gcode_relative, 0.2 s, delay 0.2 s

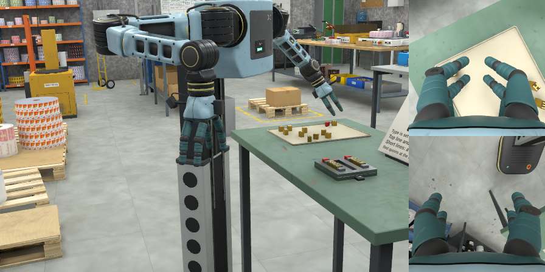R 149 -481 1071, 0 0 -100, 0 100 0, 112, tips 19 -66 131, 19 66 131, -19 66 131, -19 -66 131. L 214 652 951, 53 13 -84, 26 -97 2, 24, tips 19 20 131, 19 -20 131, -19 -20 131, -19 20 131. Base. Camera 627 -1361 1369, -46 85 -25, 88 46 -4

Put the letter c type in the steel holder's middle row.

T1 G91 G1 X0.1 Y0.3 Z0.1
T2 G91 G1 X-1.0 Y8.7 Z-2.7 A0.1 B0.1 C0.2 S24.7
